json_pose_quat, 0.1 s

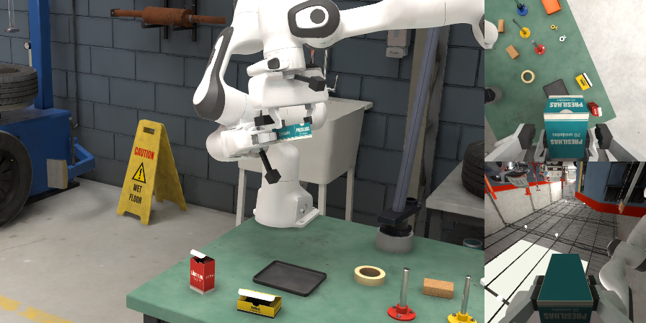R 424 -104 1178, 24 92 32, -97 25 0, 46. L 430 -74 1215, 9 32 -94, 97 -26 1, 70. Camera 1604 707 1525, -75 -59 -28, -63 78 3
{"right": {"position": [0.424, -0.104, 1.178], "rotation": [0.643, -0.355, 0.462, 0.497], "gripper": 0.046}, "left": {"position": [0.430, -0.074, 1.215], "rotation": [0.102, -0.781, -0.601, -0.137], "gripper": 0.070}}

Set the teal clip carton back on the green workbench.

{"right": {"gripper": 0.036}, "left": {"position": [0.433, -0.067, 1.197], "rotation": [0.101, -0.778, -0.604, -0.138]}}
